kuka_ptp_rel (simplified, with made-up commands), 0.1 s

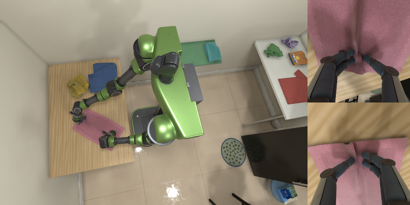R joints -11 33 38 35 -46 120, 662 -66 19, -2 -2 -100, -62 -78 2, 15, tips 0 -17 145, 12 15 147, -12 15 147. L joints -6 -1 87 33 -106 61, 410 135 18, 3 3 -100, -62 -78 -4, 20, tips 0 20 145, 12 -17 146, -12 -16 147. Torso joints 738. Base. Camera 204 294 1524, -14 -27 -95, -98 18 9

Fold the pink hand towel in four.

R: GRIP(6.9)
R: SET_thumb({thumb_x 0.0, thumb_y 1.2, thumb_z 0.0})
R: SET_index({index_x 0.0, index_y -1.2, index_z 0.0})
R: SET_middle({middle_x 0.0, middle_y -1.2, middle_z 0.0})
L: GRIP(1.1)
L: SET_thumb({thumb_x 0.0, thumb_y -1.5, thumb_z 0.0})
L: SET_index({index_x 0.0, index_y 1.1, index_z 0.0})
L: SET_middle({middle_x 0.0, middle_y 1.3, middle_z 0.0})
